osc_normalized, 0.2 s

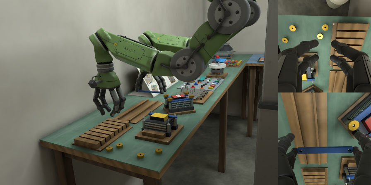R 467 -173 119, 0 -1 -100, -100 -1 0, 125, tips 18 -71 146, 18 71 147, -18 71 147, -18 -71 147. L 421 230 153, -1 0 -100, 100 0 -1, 25, tips 18 21 147, 18 -21 147, -18 -21 147, -18 21 147. Base. Camera -119 898 464, 50 -82 -28, -86 -50 -7

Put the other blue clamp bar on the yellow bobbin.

[-0.152, 0.228, -0.001, 0.000, 0.000, 0.000, -0.99, 0.000, 0.000, 0.000, 0.000, 0.000, 0.000, 0.000, 0.000, 0.000, 0.000, 0.000, 0.000, 0.000, 0.000, 0.000, 0.000, 0.000, 0.000, 0.60, 0.000, 0.000, 0.000, 0.000, 0.000, 0.000, 0.000, 0.000, 0.000, 0.000, 0.000, 0.000, 0.000, 0.000, 0.000]
